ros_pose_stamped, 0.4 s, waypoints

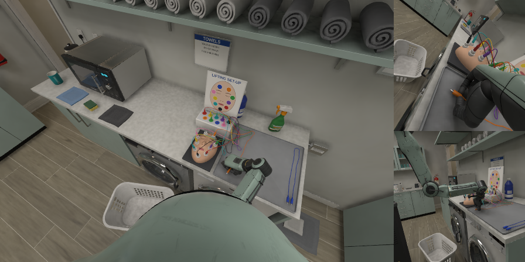R 521 -142 5, 9 -2 -100, 58 81 3, 0, tips 21 43 127, 24 69 132, 8 54 78, -14 51 69. Base. Camera 104 8 912, 60 7 -80, 11 -99 0
pose: {position: {x: 0.5208, y: -0.1416, z: 0.0053}, orientation: {x: 0.305, y: 0.951, z: 0.003, w: 0.046}}
gripper: {position: 0.0000}
thumb: {thumb_x: 0.0213, thumb_y: 0.0433, thumb_z: 0.1269}
index: {index_x: 0.0241, index_y: 0.0695, index_z: 0.1317}
middle: {middle_x: 0.0084, middle_y: 0.0535, middle_z: 0.0777}
ring: {ring_x: -0.0135, ring_y: 0.0512, ring_z: 0.0686}
base: {forward: 0.0000, left: 0.0000, turn_left: 0.000}

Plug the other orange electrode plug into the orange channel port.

pose: {position: {x: 0.5209, y: -0.1417, z: 0.0016}, orientation: {x: 0.306, y: 0.951, z: 0.003, w: 0.047}}
gripper: {position: 0.0004}
thumb: {thumb_x: 0.0223, thumb_y: 0.0451, thumb_z: 0.1271}
index: {index_x: 0.0245, index_y: 0.0661, index_z: 0.1298}
middle: {middle_x: 0.0084, middle_y: 0.0529, middle_z: 0.0804}
ring: {ring_x: -0.0135, ring_y: 0.0500, ring_z: 0.0715}
